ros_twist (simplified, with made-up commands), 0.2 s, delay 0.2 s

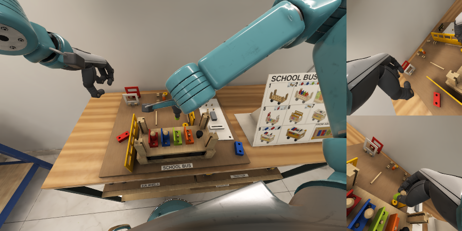R 418 -116 165, 5 -1 -100, 95 -30 5, 7, tips 15 34 124, 24 55 125, 6 57 126. L 498 97 253, 0 1 -100, -91 41 1, 18, tips 17 -24 106, 17 -70 108, 6 -43 74. Base. Head -16 50. Camera 151 -22 483, 62 -18 -77, -28 -96 0

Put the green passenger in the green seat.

right_twist: {linear: {x: -0.089, y: 0.022, z: -0.011}, angular: {x: 0.00, y: -0.02, z: -0.26}}
right_gripper: {position: 0.000}
right_thumb: {thumb_x: 0.000, thumb_y: 0.000, thumb_z: 0.000}
right_index: {index_x: 0.000, index_y: 0.000, index_z: 0.000}
right_middle: {middle_x: 0.000, middle_y: 0.000, middle_z: 0.000}
left_twist: {linear: {x: 0.000, y: 0.000, z: 0.000}, angular: {x: 0.00, y: 0.00, z: 0.00}}
left_gripper: {position: 0.018}
left_thumb: {thumb_x: 0.000, thumb_y: 0.000, thumb_z: 0.000}
left_index: {index_x: 0.000, index_y: 0.000, index_z: 0.000}
left_middle: {middle_x: 0.000, middle_y: 0.000, middle_z: 0.000}
cmd_vel: {linear: {x: 0.000, y: 0.000}, angular: {z: 0.00}}
head: {pan: 0.00, tilt: 0.00}
